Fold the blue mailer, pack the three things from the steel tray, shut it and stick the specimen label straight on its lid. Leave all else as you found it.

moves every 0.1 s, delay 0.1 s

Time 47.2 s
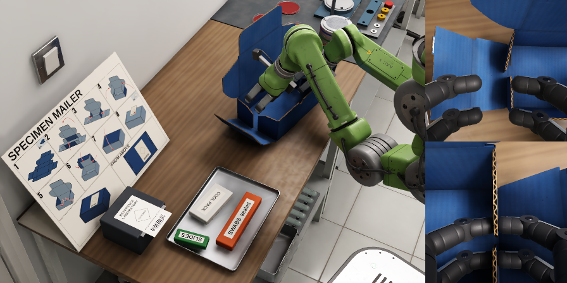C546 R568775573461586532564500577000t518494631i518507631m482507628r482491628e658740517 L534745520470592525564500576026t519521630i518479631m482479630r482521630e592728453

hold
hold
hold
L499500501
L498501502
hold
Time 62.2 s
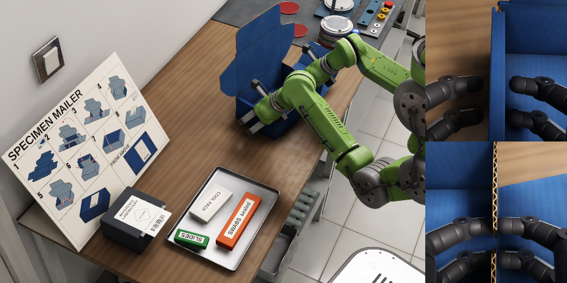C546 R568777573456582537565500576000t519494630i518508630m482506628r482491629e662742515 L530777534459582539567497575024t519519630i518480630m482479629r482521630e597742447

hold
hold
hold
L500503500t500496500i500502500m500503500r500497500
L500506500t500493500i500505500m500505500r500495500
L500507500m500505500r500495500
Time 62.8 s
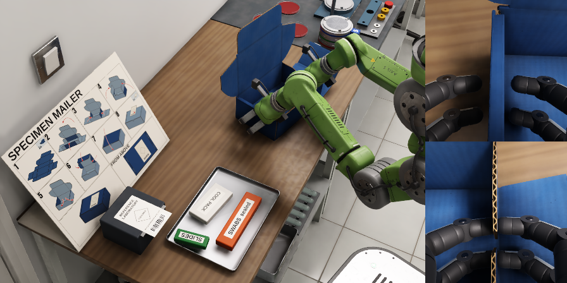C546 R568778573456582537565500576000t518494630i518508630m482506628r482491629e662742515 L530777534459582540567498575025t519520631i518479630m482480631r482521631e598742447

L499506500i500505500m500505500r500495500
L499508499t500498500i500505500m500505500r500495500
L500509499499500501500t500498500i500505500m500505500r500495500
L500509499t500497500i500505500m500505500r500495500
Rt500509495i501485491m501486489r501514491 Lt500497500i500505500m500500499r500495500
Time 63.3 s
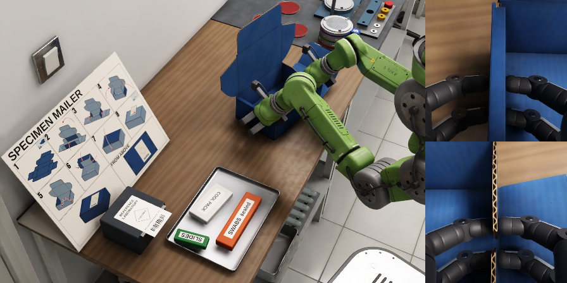C546 R568778573456582537565500576000t518494630i518508630m482506628r482491629e661742515 L530778534459582539567498575011t519513631i518487630m482487631r482513631e597742447

R500505499t500503499i500494498m500495497r500505498 Lt500496500i500499500m500499499r500499500
R500504499t500499500i500500501m500500501r500499500 Lt500496500
R500503500t500498500i500501500m500501500 Lt500497497i500509495m500509496r500492495
R500501500t500498500i500502500m500502500r500498500 Lt500492493i500518489m500518490r500484489
R499499500t500498500i500503500m500503500r500498500 Lt500488490i500523485m500523485r500479485
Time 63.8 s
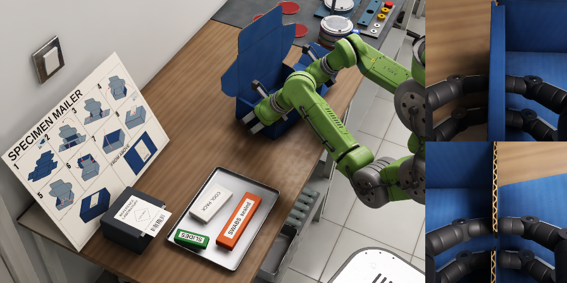C546 R568778573457582537565500576000t518492630i518508630m482507628r482490629e661742515 L530778534459583538567498574006t519510631i518488630m482487630r482510630e597742447

R500497500t500493501i500506500m500507500r500494500 Lm500521486
R501489499499501498500t500492500i500508500m500511501r500492501 Li500521486
R503482497497501497500m500512502r500495501
R504478495496501496500t500497500m500506502r500497501
R505478496496501495500t500498500m500501501
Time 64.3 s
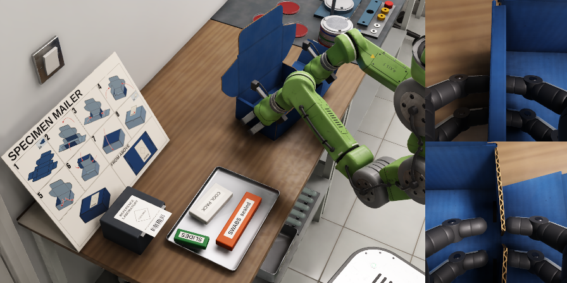C546 R569773572459584535565500576017t518484630i518516630m482518629r482483630e660740515 L530778534459583538567499575004t519509630i518489630m482489630r482509630e597742447

R505475498496501495500t500496501i500504501m500502501r500496501
R507471500496501495500t500496500i500504500
R509465503496501495500i500503500
R512460506496500495500
R513458508496500495500r500499500
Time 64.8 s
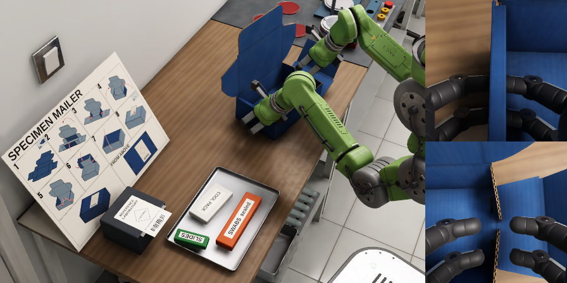C546 R573759571467590530567500575026t518479631i518521630m482521631r482479631e655734519 L530778534459583538567499575004t519509630i518489630m482489630r482509630e597742447

R512460507496500496500
R507475504
R502492502499500499500
hold
R500500500
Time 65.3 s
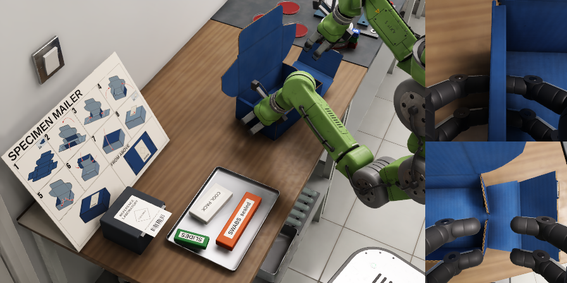C546 R578743574471593525566501575027t518478630i518521630m482521631r482479631e650725523 L530778534459583538567499575004t519509630i518489630m482489630r482509630e597742447

R502501502t500503500i500497500m500497500r500503500
R512506516497500500500t500502499i500497499m500497499r500503499
R522511532494500500500t500504498i500494497m500493497r500507497
R527514539493500501500t501500500i500499500m500499500r500501500
R528515539493500501500t500502500i500496499m500496499r500504499
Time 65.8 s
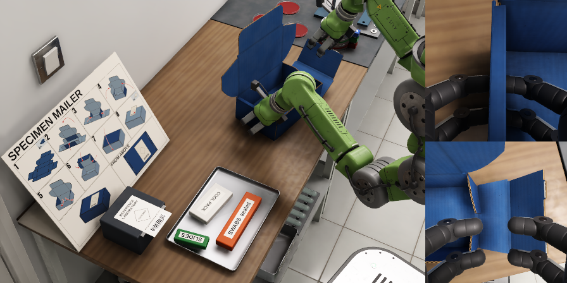C546 R584746583471594519566505575020t518482629i518517629m482517629r482483629e652726527 L530778534459583538567499575004t519509630i518489630m482489630r482509630e597742447

R527515537491500501500t500500502i500501502m500501502r500499502
R525516534488499502500t500501500i500498500m500498500r500502500
R520519529485498503500t500500501i500502501m500502501r500498501
R516522523484498503500t500498500i500504500m500504500r500496500
R510526514486499503500t500492501i500510501m500510501r500490501
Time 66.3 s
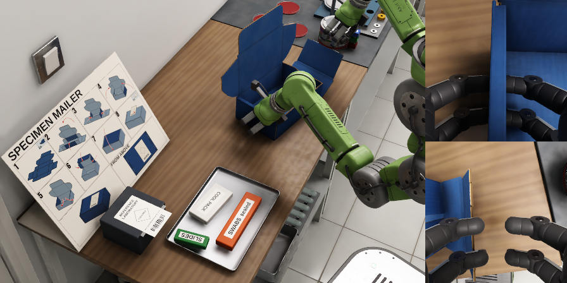C546 R596755599468595500565522573018t519482630i518516630m482516630r482484630e653724538 L530778534459583538567499575004t519509630i518489630m482489630r482509630e597742447

R503527503488499503500t500487501i500513500m500513500r500487500
R493517491491499505500i500510500
R485504483493500506500i500506500m500506500r500494500
R481497478495500505500r500497500
R480495478496500504500
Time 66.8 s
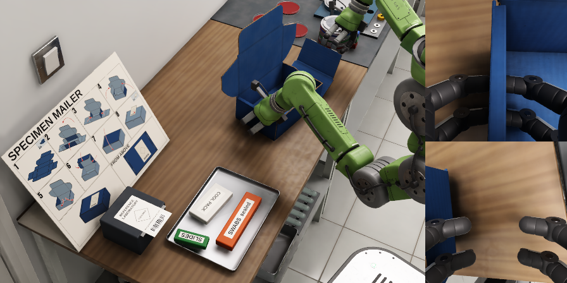C546 R595764599461590479561542568045t519469632i518530630m482530630r482470631e653725545 L530778534459583538567499575004t519509630i518489630m482489630r482509630e597742447

R480494478497500503500t500500499
R481494479497500502500
R481491479498500502500
R482489480498500502500
R481490480
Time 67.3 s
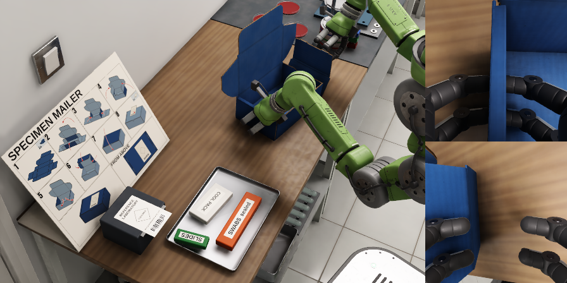C546 R585761587456586474558549565046t519469631i518531630m482531631r482469631e652727540 L530778534459583538567499575004t519509630i518489630m482489630r482509630e597742447

R481493479
R481496479
R481499479
R482503480502500499500
R484506483504500497500
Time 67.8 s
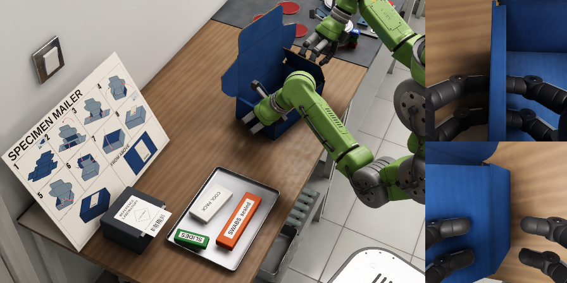C546 R575758576456586473558550565046t519469631i518531630m482531631r482469631e649728536 L530778534459583538567499575004t519509630i518489630m482489630r482509630e597742447

R487509486505501496500
R488511489507501496500t500502500i500497500m500497500r500502501
R490514492510501496500t500501500i500498499m500498499r500501500
R492515495512502496500t500504499i500492498m500492498r500506499
R494517499513503497500t500507498i500489497m500489497r500510498
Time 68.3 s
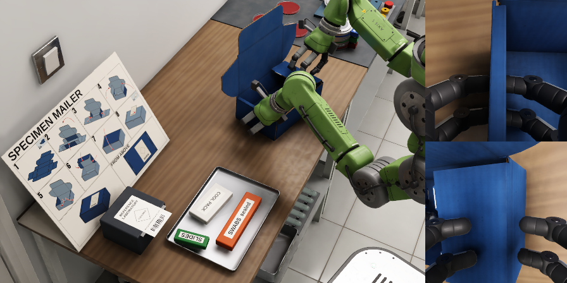C546 R568763569461591484561538569043t519470631i518529630m482529630r482473629e647730531 L530778534459583538567499574004t519509630i518489630m482489630r482509630e597742447

R495518502515503498500t500506498i500492498m500492498r500507499
R496518503517502499500t500501500i500499501m500496500r500502501
R496517503518502500500i500500501m500497500r500500501
R496516504519502501500t500499500i500499500m500497500r500500501
R497513505519502502500t500505499i500494499m500492499r500506499
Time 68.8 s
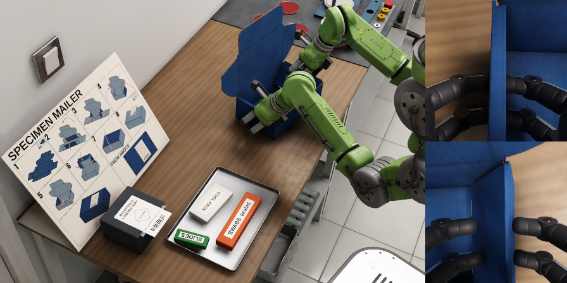C546 R566771571464593512566515574032t518475630i518522629m482523629r482478628e650735523 L530778534459583538567499574004t519509630i518489630m482489630r482509630e597742447

R499508505513501503500t500506499i500493498m500491498r500507499
R501505504507500504500t500506499i500492498m500491498r500508498
R502505504505500504500i500493498r500508498
R502505504505501504500t500503499i500494498m500493498r500509497
R502506505504501504500i500494498m500494498r500510497
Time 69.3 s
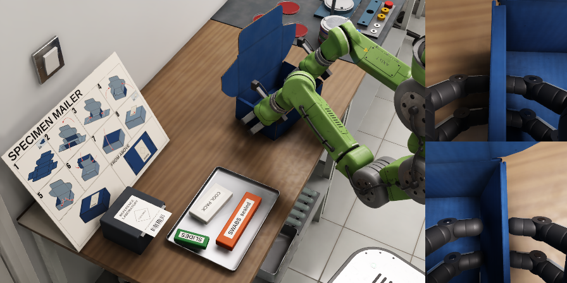C546 R566774574460586532566504575019t518481628i518517628m482517627r482480628e656739518 L530778534459583538567499575004t519509630i518489630m482489630r482509630e597742447

R502506505504500503500i500495498m500494499
R502509504503500502500t500501500m500495499r500509497
R501512503
R501514503
R501514502r500507498
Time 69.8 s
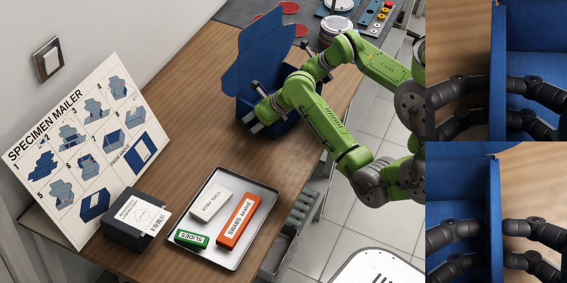C546 R566776575455582536567503574013t518484628i518512626m482513626r482483627e659741516 L530778534459583538567499575004t519509630i518489630m482489630r482509630e597742447

R501514501
R501517501r500505499
R502520501t500506499i500493499m500492499r500509499
R502522501t500505500i500495500m500494500r500506500
R501521501t500504499i500494499m500493499r500505499
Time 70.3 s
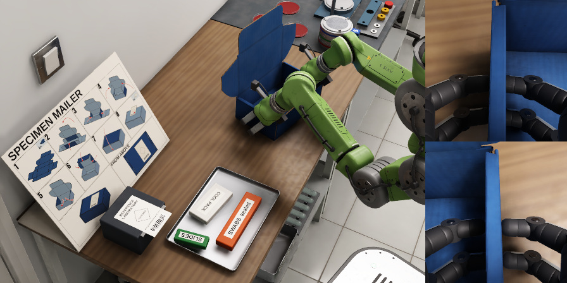C546 R566778575457583536567503574010t518485627i518511626m482512626r482490626e659741516 L530778534459583538567499575004t519509630i518489630m482489630r482509630e597742448

Rt500500501i500497500m500496500r500502500
R501519501t500497502i500500502m500499501r500499502
R501518501i500501502m500500501r500498502
Rt500497501i500501502r500498502
Rt500500502i500503503m500502503r500497503
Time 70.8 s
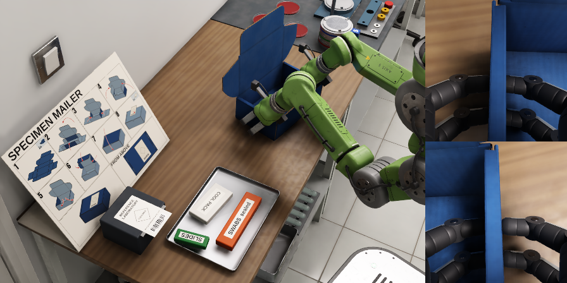C546 R566779575458583535567503574010t518486629i518512628m482512628r482489628e658741517 L530778534459583538567499575004t519509630i518489630m482489630r482509630e597742448

Rm500502503
Rt500501501i500502502r500498501
Rm500501501
R501516503t500498500i500502500m500503501r500497500 Lt499491494i500517490m500516490r500484490
R501510503504500502500t500492500i500507499m500509500r500492500 L499507501501500502500t500497498i500506497m500506497r500494497
